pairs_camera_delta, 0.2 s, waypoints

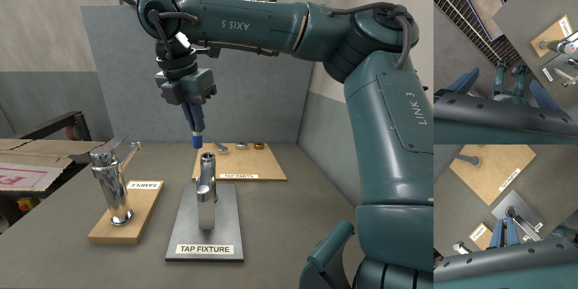R -45 -44 402, 17 74 65, 83 25 -50, 8. L -328 -21 119, 0 90 43, 81 -25 53, 110. Base. Head -36 26. Camera 369, 0 -90 -43

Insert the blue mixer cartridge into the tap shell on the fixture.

R: position x=+3 y=+12 z=-16 rotation rx=-0.5 ry=+1.8 rz=+0.9 grip=-2 | L: position x=+0 y=+0 z=+0 | base forward=+0 left=+0 turn_left=+0.0 | head pan=+0.5 tilt=+0.0
